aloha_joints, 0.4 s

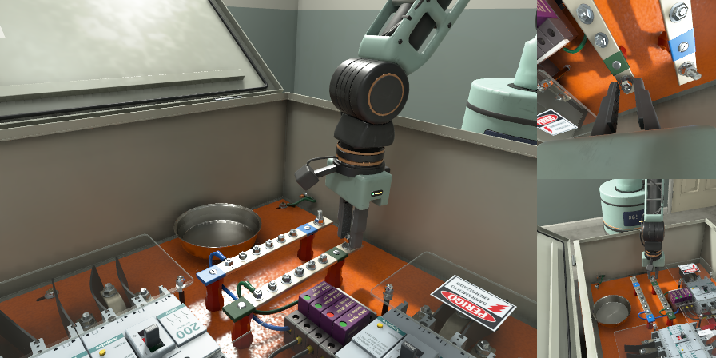R joints -3 61 -12 87 20 34 -3, 636 -59 698, 0 1 -100, -29 -96 -1, 19. Torso joints 91. Camera 1042 218 1005, -61 -69 -39, -76 65 2
[-0.044, 1.070, -0.213, 1.512, 0.347, 0.596, -0.059, 0.24, 0.091]

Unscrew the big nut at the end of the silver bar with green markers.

[-0.199, 1.117, -0.444, 1.511, 0.668, 0.668, 0.809, 0.24, 0.091]
